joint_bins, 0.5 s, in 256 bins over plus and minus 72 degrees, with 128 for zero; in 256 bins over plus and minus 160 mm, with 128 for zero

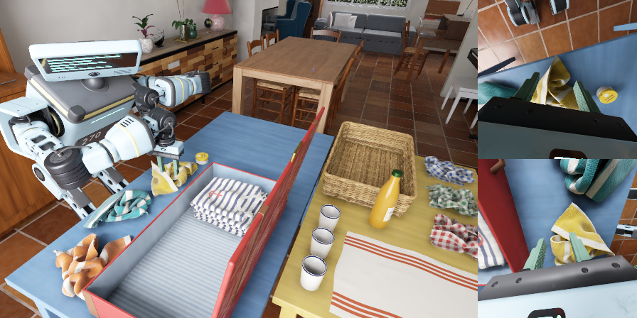R joints 125 22 -78 95 92 -100 -27, 517 -64 105, 0 4 -100, -98 -19 -1, 46. L joints 134 22 -83 124 102 -93 76, 358 43 114, 1 0 -100, 47 88 1, 68. Torso joints 287. Base. Camera 1113 -774 740, -34 77 -54, 90 43 4

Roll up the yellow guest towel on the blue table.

123 126 120 131 121 134 130 107 119 127 117 131 112 136 151 157 128 128 128 128
